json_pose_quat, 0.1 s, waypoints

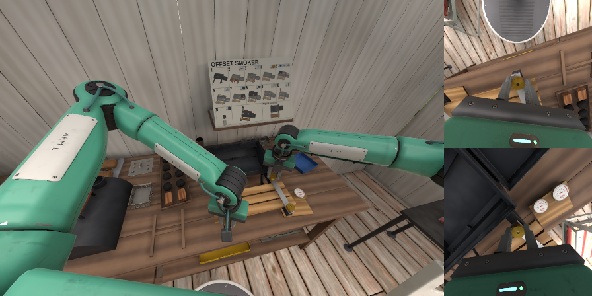R 564 -171 164, 0 0 -100, -24 -97 0, 26. L 352 12 164, 0 0 -100, 17 99 0, 28. Base. Head 6 41. Camera 139 8 679, 75 8 -66, 10 -99 0
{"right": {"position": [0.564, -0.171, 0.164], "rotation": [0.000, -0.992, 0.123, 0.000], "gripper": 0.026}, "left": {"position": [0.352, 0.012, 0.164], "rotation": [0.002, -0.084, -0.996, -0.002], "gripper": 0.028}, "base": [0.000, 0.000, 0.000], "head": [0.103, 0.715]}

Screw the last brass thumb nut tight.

{"right": {"position": [0.565, -0.170, 0.164], "rotation": [-0.001, -0.933, 0.359, 0.005], "gripper": 0.000}, "left": {"position": [0.353, 0.012, 0.164], "rotation": [0.002, -0.327, -0.945, 0.001], "gripper": 0.000}, "base": [0.001, 0.000, -0.001], "head": [0.087, 0.717]}
